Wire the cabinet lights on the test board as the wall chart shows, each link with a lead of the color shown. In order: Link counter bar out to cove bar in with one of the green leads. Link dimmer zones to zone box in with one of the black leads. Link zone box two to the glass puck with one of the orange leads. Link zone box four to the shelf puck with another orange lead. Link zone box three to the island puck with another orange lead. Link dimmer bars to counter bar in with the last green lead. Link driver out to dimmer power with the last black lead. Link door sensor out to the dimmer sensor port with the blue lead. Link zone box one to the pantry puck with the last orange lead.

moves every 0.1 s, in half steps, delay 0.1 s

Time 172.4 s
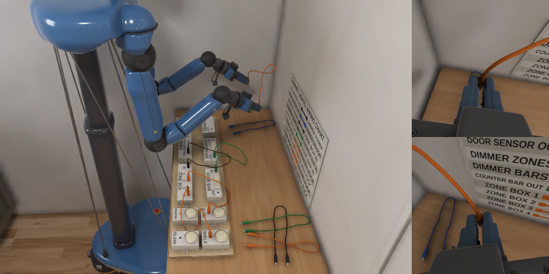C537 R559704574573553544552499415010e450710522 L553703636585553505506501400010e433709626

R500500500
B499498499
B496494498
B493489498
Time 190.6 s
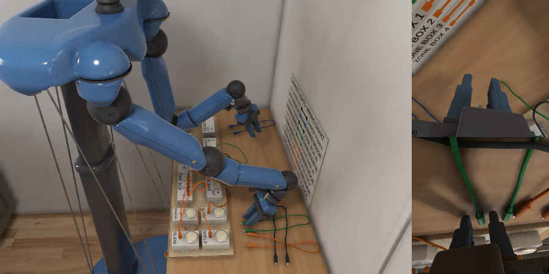C537 R539764464444582489518500402025e502680456 L555721548542591497429530436025e462709549

R497504499500500500475
hold
hold
hold
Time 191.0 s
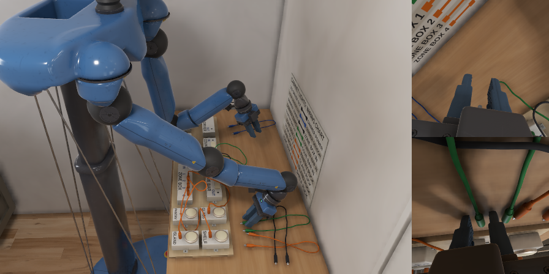C537 R539765464444582489518500402025e502681456 L555721548542591497429530436025e462709549

hold
hold
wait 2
R511474499514510504500
R530448500523520503500
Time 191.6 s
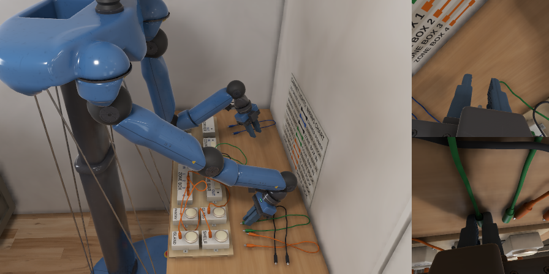C537 R539765464444582489518500402010e502681456 L555721548542591497429530436025e462709549

R566434507526520490500
R596428516526516472500
R608418518524512461500
R603414516521508456500
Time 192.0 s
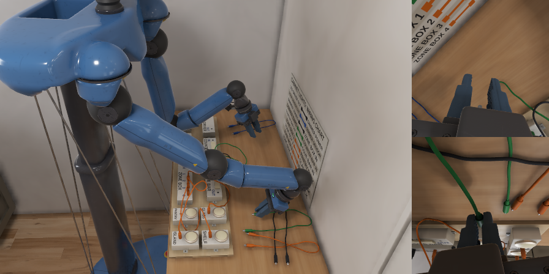C537 R553751466451586512506518402010e505679450 L555721548542591497429530436025e462709549

R589410512519506453500
R570412507516504455500
R551416501513502458500
R534420499511502462500
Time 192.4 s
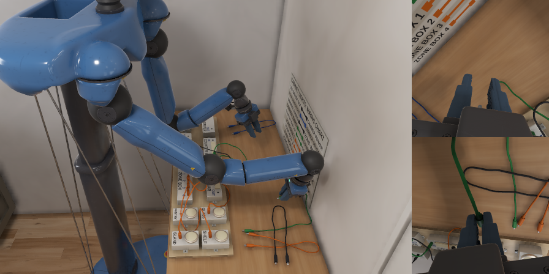C537 R573732469484595528510529405010e503681447 L555721548542591497429530436025e462709549

R521428497508500466500
R512434498506500469500
R505436497504500470500
R500434496503500469500
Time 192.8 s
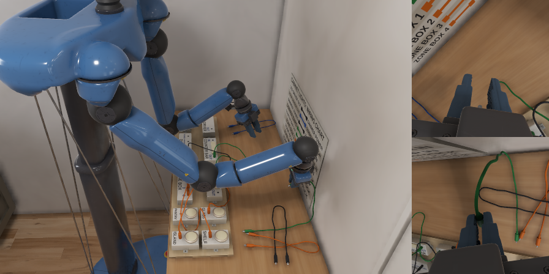C537 R578717468507594533517532407010e497687445 L555721548542591497429530436025e462709549

R496434493501500470500
R493434492501502472500
R491434491501502472500
R491434491501502472500
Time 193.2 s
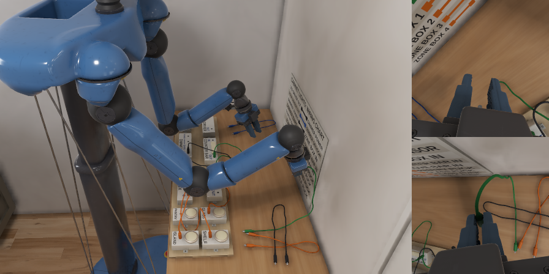C537 R578700467531588535524528407010e492691444 L555721548542591497429530436025e462709549

R492434493498502471500
R493434495498502471500
R493434495500504470500
R492434493500504470500
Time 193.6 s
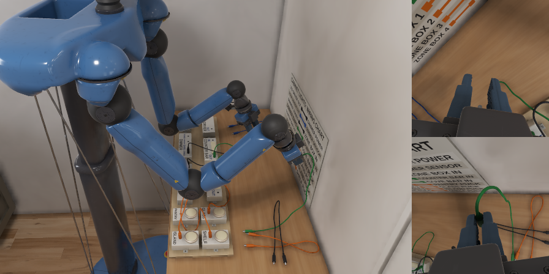C537 R576685465550580534528522407010e489694444 L555721548542591497429530436025e462709549

R493434495500504470500
R494434494500506470500
R494436494500506470500
R495436496500506470500
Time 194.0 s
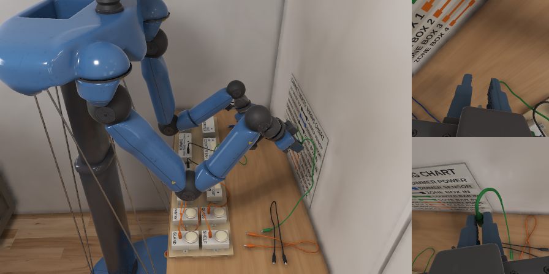C537 R574670464568566531529515405010e486695444 L555721548542591497429530436025e462709549

R495436496500506470500
R497436495501506470500
R498436497501506470500
R496436497500506470500
